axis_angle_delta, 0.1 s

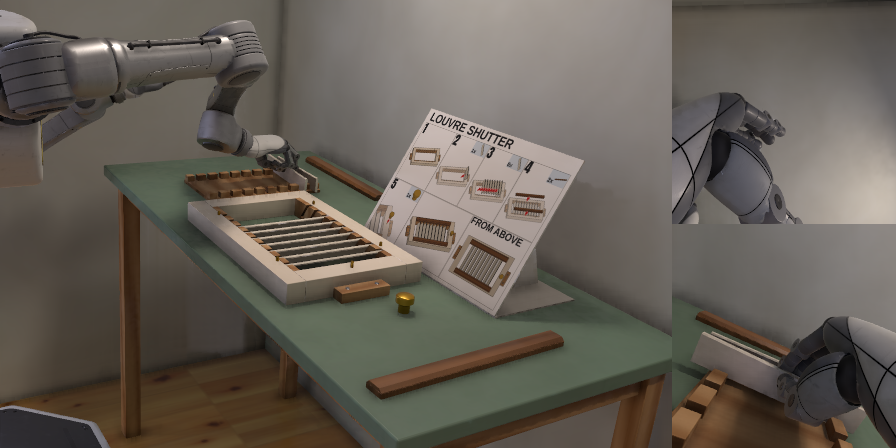R 737 143 28, 46 17 -87, 89 -11 45, 0, tips 22 66 122, 26 78 137, 8 77 137, -11 43 72. L 517 284 298, 47 -69 56, -85 -52 8, 104, tips 9 10 133, 25 -112 135, 6 -113 135, -11 -113 131. Base. Camera -189 -1518 577, 52 79 -33, 84 -53 8

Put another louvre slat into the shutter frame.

right position: 0.1 0.0 1.4; rotation: -0.10 -0.74 -0.66 0.1; thumb: 0.5 1.9 -1.6; index: -0.1 -1.3 -0.2; middle: -0.1 -1.2 -0.4; ring: 0.0 0.0 0.1
left position: 0.0 0.0 0.0; rotation: 1.00 0.09 0.03 0.1
